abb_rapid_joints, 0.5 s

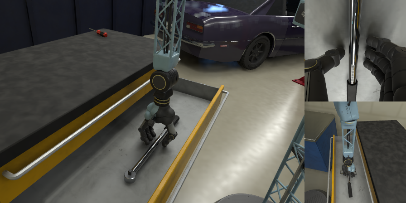R joints 3 78 1 103 22 -2 -3, 588 -23 827, 0 0 -100, 93 -37 0, 43, tips 0 -35 176, 30 31 178, 0 32 178, -30 32 178. Torso joints 866. Camera 590 754 1441, 4 -87 -49, -99 -9 8
MoveAbsJ [3.2,78.1,0.8,103.4,22.4,-1.7,-3.5], vmax, fine, tool0;
g_MoveTo 43.2;
Set_thumb [0.0,-34.7,175.9];
Set_index [30.3,31.4,178.1];
Set_middle [0.0,31.8,178.1];
Set_ring [-30.3,31.9,178.1];
Set_torso [865.6];

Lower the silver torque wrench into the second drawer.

MoveAbsJ [3.1,76.5,0.6,104.7,22.4,-1.3,-3.4], vmax, fine, tool0;
g_MoveTo 42.5;
Set_thumb [0.0,-33.8,175.9];
Set_index [30.3,30.7,178.0];
Set_middle [0.0,32.5,178.0];
Set_ring [-30.3,32.3,178.0];
